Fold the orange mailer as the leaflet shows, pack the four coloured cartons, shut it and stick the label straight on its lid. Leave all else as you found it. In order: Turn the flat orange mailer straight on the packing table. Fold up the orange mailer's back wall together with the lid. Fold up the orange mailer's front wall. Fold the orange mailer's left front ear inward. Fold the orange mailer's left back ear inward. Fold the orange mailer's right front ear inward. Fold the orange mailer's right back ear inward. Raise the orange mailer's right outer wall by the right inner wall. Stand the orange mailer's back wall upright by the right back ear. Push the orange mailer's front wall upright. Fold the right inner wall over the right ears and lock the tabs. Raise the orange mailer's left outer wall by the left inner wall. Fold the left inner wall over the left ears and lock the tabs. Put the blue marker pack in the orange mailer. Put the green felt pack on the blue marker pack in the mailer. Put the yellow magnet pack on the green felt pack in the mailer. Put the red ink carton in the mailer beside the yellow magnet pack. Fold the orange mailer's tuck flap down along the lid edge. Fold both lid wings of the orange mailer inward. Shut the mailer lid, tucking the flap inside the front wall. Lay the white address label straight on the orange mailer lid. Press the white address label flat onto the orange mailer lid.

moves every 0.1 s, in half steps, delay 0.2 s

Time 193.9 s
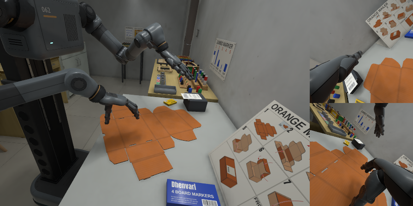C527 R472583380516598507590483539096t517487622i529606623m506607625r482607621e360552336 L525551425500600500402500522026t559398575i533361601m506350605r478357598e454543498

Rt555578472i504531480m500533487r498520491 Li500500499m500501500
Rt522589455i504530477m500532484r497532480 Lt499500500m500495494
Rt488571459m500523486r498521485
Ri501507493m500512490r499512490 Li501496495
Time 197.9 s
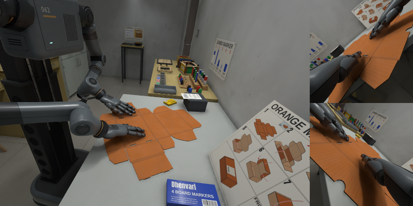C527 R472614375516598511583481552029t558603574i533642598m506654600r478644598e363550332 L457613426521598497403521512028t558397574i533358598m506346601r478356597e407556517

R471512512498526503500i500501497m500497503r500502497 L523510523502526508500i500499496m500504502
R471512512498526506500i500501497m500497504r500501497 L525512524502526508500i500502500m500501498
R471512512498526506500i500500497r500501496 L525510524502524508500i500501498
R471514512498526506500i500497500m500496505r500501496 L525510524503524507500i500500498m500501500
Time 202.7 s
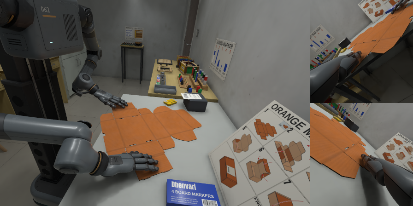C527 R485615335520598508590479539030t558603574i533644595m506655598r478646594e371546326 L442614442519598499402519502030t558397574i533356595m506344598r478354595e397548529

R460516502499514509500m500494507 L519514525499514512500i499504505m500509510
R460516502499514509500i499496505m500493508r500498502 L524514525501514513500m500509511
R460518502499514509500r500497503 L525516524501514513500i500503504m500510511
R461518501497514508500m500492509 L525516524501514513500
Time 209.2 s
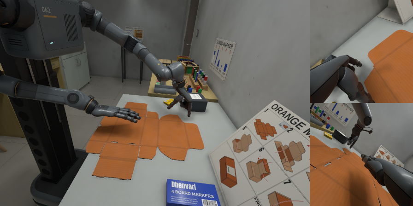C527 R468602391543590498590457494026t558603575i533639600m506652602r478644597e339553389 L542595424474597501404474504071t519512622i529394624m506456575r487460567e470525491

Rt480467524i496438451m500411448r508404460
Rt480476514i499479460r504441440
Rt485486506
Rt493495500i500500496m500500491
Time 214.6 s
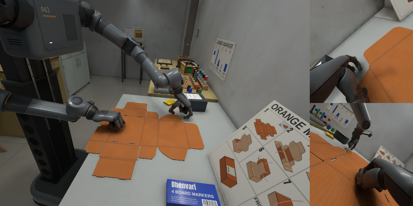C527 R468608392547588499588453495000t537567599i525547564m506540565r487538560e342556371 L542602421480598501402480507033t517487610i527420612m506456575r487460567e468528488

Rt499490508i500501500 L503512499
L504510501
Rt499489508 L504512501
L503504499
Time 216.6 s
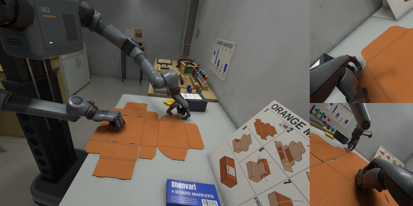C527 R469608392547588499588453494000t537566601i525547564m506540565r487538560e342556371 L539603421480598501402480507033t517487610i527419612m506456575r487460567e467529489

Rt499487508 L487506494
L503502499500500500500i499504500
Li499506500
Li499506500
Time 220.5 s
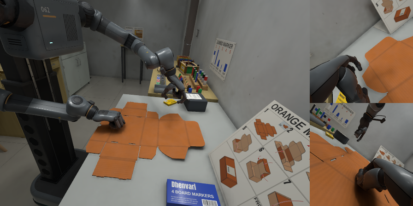C527 R469608392547588499588453495000t537566599i525546564m506540565r487538560e342556371 L530579421479598501402479507032t517487610i527421611m506456575r487460567e468523501

hold
hold
hold
L523530501
L542556502502500501500
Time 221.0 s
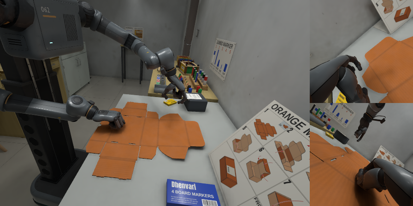C527 R469608392547588499588453495000t537566599i525546564m506540565r487538560e342556371 L530579420479598501402479507033t517487610i527420611m506456575r487460567e468523500

L544566498508500503500
L538560494517500504500
L530558491526498505500
L524552489532498507500
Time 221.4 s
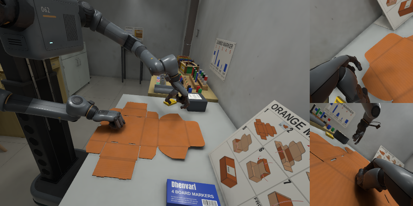C527 R469608392547588499588453495000t537566599i525546564m506540565r487538560e342556371 L536587421478597504403478506033t517487610i527420611m506456575r487460567e469524494

L519548489533498508500
L514542490532498507500
Rt499492506 L494526494519500503500
L477508499
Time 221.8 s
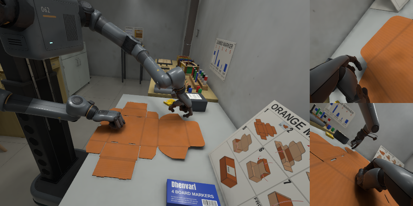C527 R469608392547588499588453495000t537566599i525546564m506540565r487538560e342556371 L541599420472593524404471500033t517487610i527420611m506456575r487460567e470524473

Ri500501500 L472490506
L476468503
R502520497 L478442500e516482549
Ri500499500 L479422498501500498500e517474550
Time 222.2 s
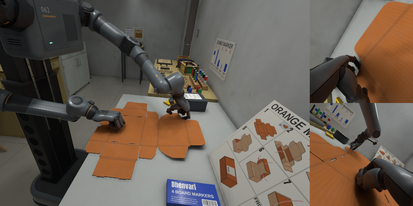C527 R469608392547588499588453495000t536566599i525547563m506540565r487538560e342556371 L536599420471590531405470497033t517487610i527419611m506456575r487460567e470525472

L471416500499502494500e515476558
Rt500492506 L462420503499502490500i500501500
L451424506494504487500
L442432505490504486500i500502500
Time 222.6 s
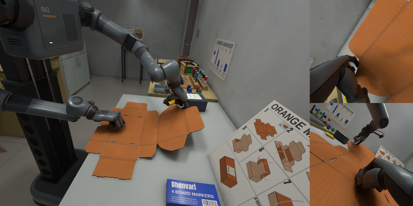C527 R469608392547588499588453495000t536566599i525547563m506540565r487538560e342556371 L531585420474591531404473498033t517487610i527419612m506456575r487460567e472521481

L433438506487504487500
Ri500500501 L428448507484504487500
Rt500491507 L421456507483504489500
Rt500492506i500499500 L422466506483504489500i500502500e479504553
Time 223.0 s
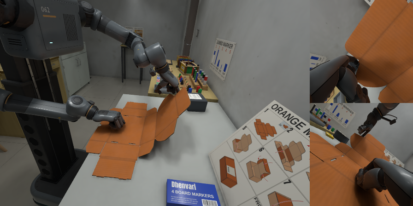C527 R469608392547588499588453495000t537566599i525547563m506540565r487538560e342556371 L517569421487596524401486503033t517487610i527419612m506456575r487460567e470521499

Ri500500499 L452482504490502493500i500503500
hold
Ri500500501 L502502497
Ri500500501
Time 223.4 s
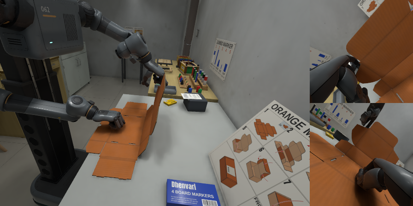C527 R469608392547588499588453495000t537566599i525547563m506540565r487538560e342556371 L505563422495599515400494506033t517487610i527420612m506456575r487460567e467521507

Ri500499500
Li500501499
R504520498
R509520497 L508502498 B498500500
R515520496i500500501 L514502497 B495500500
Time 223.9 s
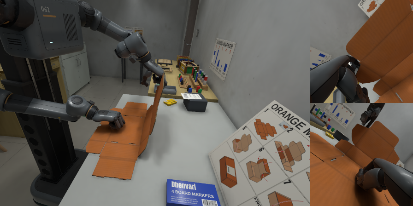C527 R469608392547588499588453495000t537566599i525547563m506540565r487538560e342556371 L505563422494599515400493506032t517487610i527421612m506456575r487460567e467521507

R519520496 L518502498 B492500499
R523520494 L522502496 B490500498
R526520493i500500499 L526502493 B489500498
R529520493 L529502493i500501500 B487500497
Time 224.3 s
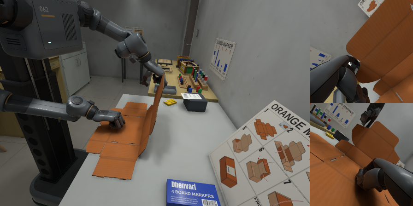C527 R469608392547588500588453495000t537566599i525547564m506540565r487538560e342556371 L505563422494599516400493506033t517487610i527420611m506456575r487460567e465521507

R532520492 L532502492 B486500497
R533520490i500500501 L532502492 B485500497
R533520490 L532502492 B484500497
R533520490t499493506 L532502495i500501500 B484500497
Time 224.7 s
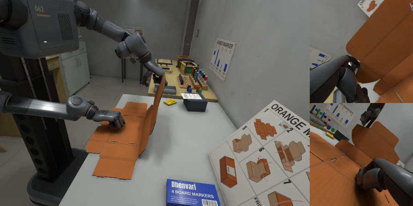C527 R469608392547588499588453495000t537566599i525547563m506540565r487538560e341559371 L505563422494599516400493506033t517487610i527420612m506456575r487460567e461520505

R533520490i500499500 L532502495 B485500497
R530520491 L530502494 B486500497
R527520492 L528502494 B487500498
R524520492496500502500 L524502497 B489500499
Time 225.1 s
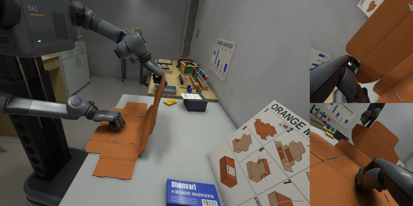C527 R469608392547588499588453494000t537567599i525547564m506540565r487538560e341561371 L504563422494599515400493506033t517487610i527420612m506456575r487460567e456520504

R519520493 L520502499 B491500499
R514520493497500501500 L517504499500498500500 B493500500
R511520495 L512504501 B495500500
R505520496496500502500 L506502499
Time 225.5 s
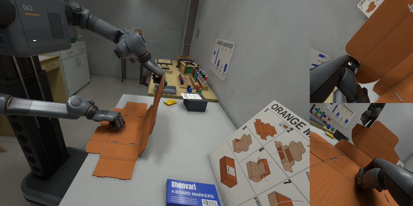C527 R469608392547588499588453494000t537567599i525547564m506540565r487538560e341562371 L504562422494599515400493507033t517487610i527420612m506456575r487460567e453519503

Li500501499
R501522496 L504502501
R499522497497500501500 L503502502
hold
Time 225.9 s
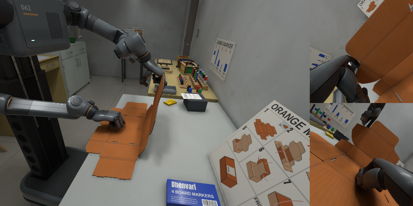C527 R469608392547588499588453495000t537566599i525547564m506540565r487538560e341562371 L504563422494599515400493506033t517487610i527420612m506456575r487460567e452519502

Li500501500
R502522497496500502500
hold
Rt500492506
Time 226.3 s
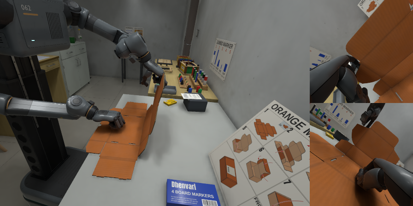C527 R469608392547588499588453495000t536567599i525547564m506540565r487538560e341562371 L504563422494599515400493506033t517487610i527420611m506456575r487460567e452519503

hold
R501522496t500491508 L500502500
L466498504495500497500i500501501
R501522498t500492506 L430494509490500493500
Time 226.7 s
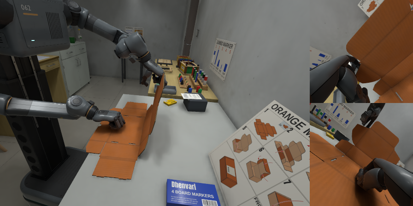C527 R469608392547588499588453495000t536566599i525547564m506540565r487538560e341562370 L504562422494599515400493506033t517487610i527420611m506456575r487460567e452519503

Rt500492506 L409498511486500493500
Ri500501500 L405504509485500497500i500502500e469522547
L406516507486500503500e469522539
L409524507491500506500e470524531
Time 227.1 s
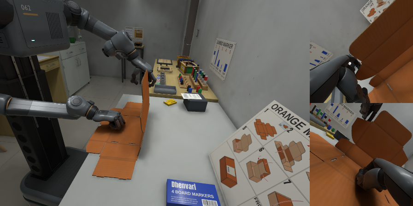C527 R469608392547588499588453495000t536566599i525547564m506540565r487538560e341562370 L489561424499600507400498506033t517487610i527419612m506456575r487460567e447522510

L415534506494500508500i500502499e472526520
L417542505497500508500e474528514
L423552504498500506500e473530508
Ri500499500 L431556502501500506500e475528505
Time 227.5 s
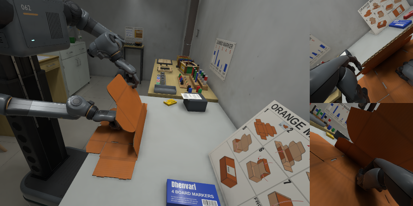C527 R469608392547588499588453495000t536567599i525548563m506540565r487538560e341562370 L469567425496600500400496506033t517487610i527420612m506456575r487460567e441527517

L456542502
L480522501
L497510501
Rt500491506 L506502499
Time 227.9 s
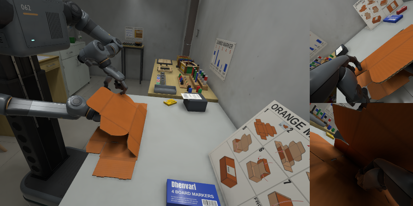C527 R469608392547588499588453495000t537567599i525548563m506540565r487538560e341562370 L456576426494600501400493506032t517487610i527421611m506456575r487460567e436533519

L524486499
L545468497500500500500
Rt501490508 L570456496499500497500i500499501
L585452494499500497500
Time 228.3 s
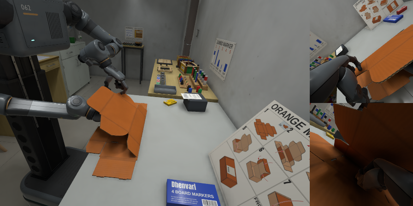C527 R469608392547588499588453495000t536567599i525547563m506540565r487538560e341562370 L458574426493600501400493506032t517487610i527421611m506456575r487460567e436533519

L595456494501500496500e531466489
Rt500491506 L601462493502500494500e533466483
L606476491509500494500e533470472
L609490491515500496500e535474458
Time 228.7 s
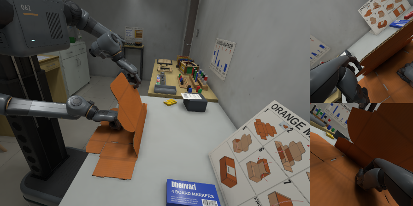C527 R469608392547588499588453495000t537566599i525547563m506540565r487538560e341562370 L476564425496600501400496506033t517487610i527420612m506456575r487460567e441527517

Rt501490508 L612502490519500501500e535474447
L606510491521498509500e533474443
L571510494513498509500
Rt500491507 L528506497
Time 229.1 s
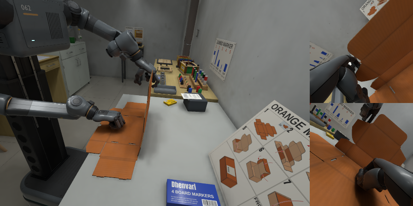C527 R469608392547588499588453495000t537566599i525547563m506540565r487538560e341562370 L499562423496599512400496505033t517487610i527420612m506456575r487460567e449521509

Rt500492506
hold
hold
Rt500491507
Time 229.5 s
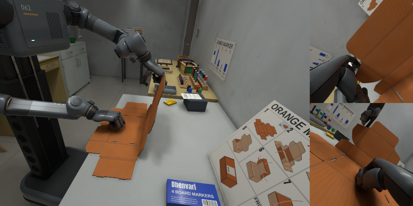C527 R469608392547588499588453495000t537566599i525547563m506540565r487538560e341562370 L504562423493599516400492505033t517487610i527420612m506456575r487460567e452519503

Rt500492506 L504506498
hold
L506506499
hold
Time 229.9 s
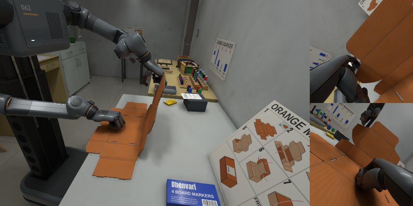C527 R469608392547588499588453495000t537566599i525547563m506540565r487538560e341562370 L504563423493599516400493505033t517487610i527420612m506456575r487460567e452519503

hold
L503502499
R503518495496500507500 L508500513497500501500
R506508492495496518500 L522496539491500499500
R508500488495492530500 L528498562485502497500
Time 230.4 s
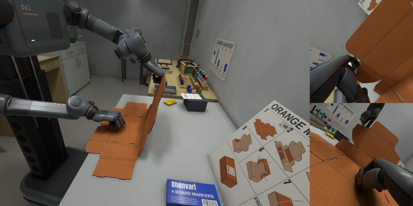C527 R469608392547588499588453495000t537567599i525547563m506540565r487538560e341562369 L504563423493599516400493505033t517487610i527420612m506456575r487460567e451519504

R508494488496490536500 L511514577481502492500
R505490489496488536500t499496504i500498500 L483532573481500490500
R504486491495484533500t499497503 L446546548486500488500
R507482490495478530500t500502499i500498500 L421554525494500491500e451520552
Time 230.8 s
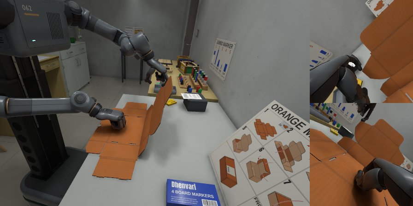C527 R470607390531595499595469500000t537561603i525547563m506540565r487538560e349561356 L508563434496600506400496506033t517487610i527420612m506456575r487460567e446519516

R508486488495474526500t501504497i500498501 L411558508498500492500e458524535
R509492487495472523500i500498501 L411558496498500492500e461530520
R511494488495470518500i500499500 L413550479501500488500
R509496489496466517500t500502498i500499500 L417542459499500483500
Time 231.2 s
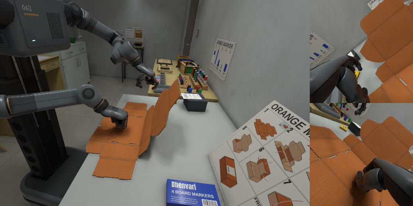C527 R470605388510600498598491516000t537561604i525545564m506540564r487538560e362555343 L494574441504600500400504506033t517487610i527420612m506456575r487460567e435524529

R511498491496464517500t500503499i500498500 L420534440499500480500
R512498489496466514500 L423530428498500477500e492560444
R511498488498466511500 L425528421498500477500e493558431
R509500489500466507500 L427528423498500477500e489556426
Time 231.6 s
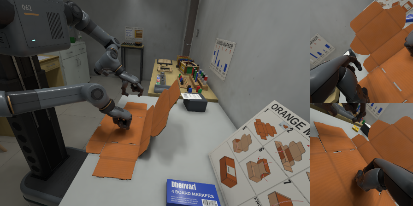C527 R472604385498600495592504539000t537562603i525543564m506540565r487538560e373548334 L477583433516599499401516506033t517487610i527420612m506456575r487460567e429534525

R511500491502464504500 L425528421499500476500e484554420
R508500491503464502500 L427530423499502476500e480548417
R508500491506464499500 L430530428498502477500e478540418
R510502492507464497500 L440536439498500482500e474534427
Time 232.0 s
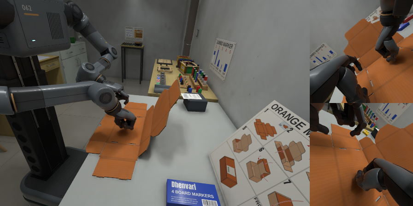C527 R474604383494600493578509561000t538562604i525543564m506540565r487538560e381541329 L462589416533594498406533505033t517487610i527420612m506456575r487460567e427546509

R512502493509466494500 L463548461498500489500e477522451
R512502493512464493500 L482552483499500494500e483514475
R510504492512464493500 L495534497
R509504494512466493500
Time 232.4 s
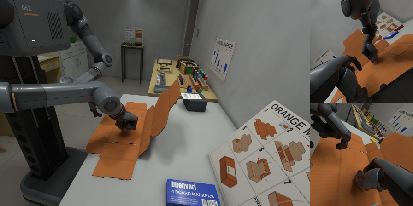C527 R476604381498600496560504580000t538562604i525543564m506540564r487538560e386536326 L450597403546589497411546505033t517487610i527420612m506456575r487460567e422554494

R509508494514468493500 L502502501
R509510494518470491500
R505514496523472491500
R505516496527476492500
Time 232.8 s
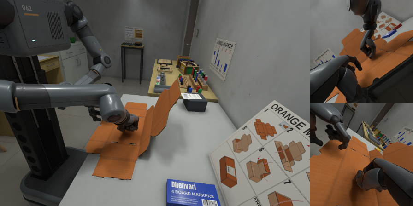C527 R479605380503600506538494592000t538562604i525543564m506540564r487538560e390534327 L449601403547588497412547505033t517487610i527420612m506456575r487460567e421555493

R507516497529478493500
R504516498526480493500
R503514499517488497500t499502498
R502512501506496499500
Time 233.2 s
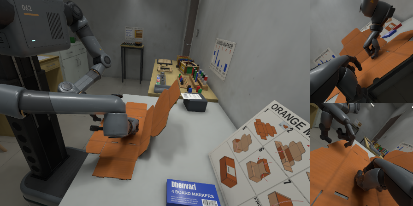C527 R480607380507596528518471594000t538563603i525543564m506540564r487538560e395538334 L449601403547588497412547505033t517487610i527420612m506456575r487460567e421555493

Rt498501499
R500512500t498501500
hold
Rt498501501
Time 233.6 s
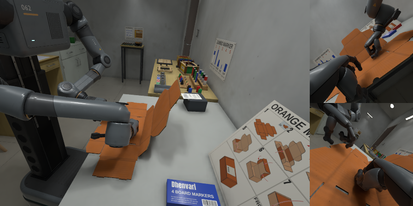C527 R480608380507594533514466593000t538564601i525543564m506540564r487538560e396538335 L449601403547588497412547505033t517487610i527420612m506456575r487460567e421555493

Rt497501501 L502498501
L499498502
hold
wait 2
R502514501t497501500 L503500499
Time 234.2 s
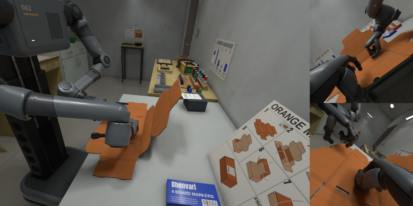C527 R480607380507594533514466593000t537564602i525543564m506540564r487538560e396538335 L449601403547588497412547505033t517487610i527420612m506456575r487460567e421555493

R500518500t498501500
R500520500
hold
Rt498500501i500499500
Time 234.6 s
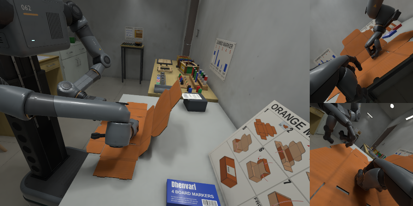C527 R481608380507594533514466593000t537565601i525543564m506540564r487538560e396538335 L449600403547588497412547505033t517487610i527420612m506456575r487460567e421555493

hold
R500520500t498499501
hold
Rt497499501i500499500
L504512501
R500522500t497499502i500500501 L509532501
Rt497498502i500500501 L518536502
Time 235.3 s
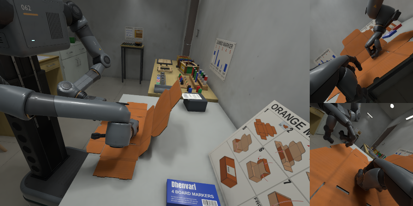C527 R481608380506594533514466593000t537565600i525543564m506540565r487538560e397538336 L449601403547588497412547505033t517487610i527420612m506456575r487460567e421555493

Rt497498503i500499500 L532520499
Ri500499500 L535498497499500504500
Ri500499500 L524478497501502510500
Ri500501500 L518462498502502518500e520486513
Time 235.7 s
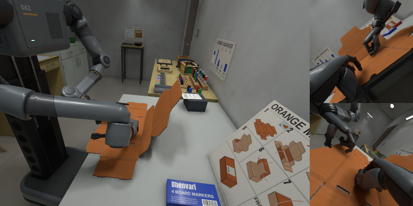C527 R481608380506594533514466593000t537565600i525544564m506540565r487538560e397538336 L453606403547588497412547505033t517487610i527420612m506456575r487460567e421555493

Rt497497504i500501500 L524450499501500527500e523484513
Ri500499501 L535448497502498530500e522484510
R499522502 L545450494503500528500e524484504
Rt497496504i500499501 L552460494501500520500t501498499e524484499
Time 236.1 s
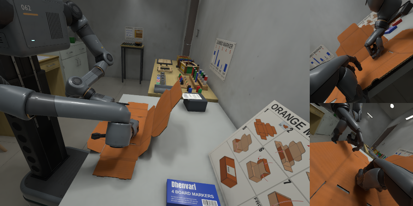C527 R481608380506594533514466593000t537566600i525545564m506540564r487538560e397538336 L457598403533594498406533506034t517489611i527420612m506456575r487460567e424552496

R498524499t497496504 L558468493501500510500e524484497
Rt497495504 L561478495e521484494
L565490495501498503500t502497498e519484493
Rt497495505 L565506495e517486492
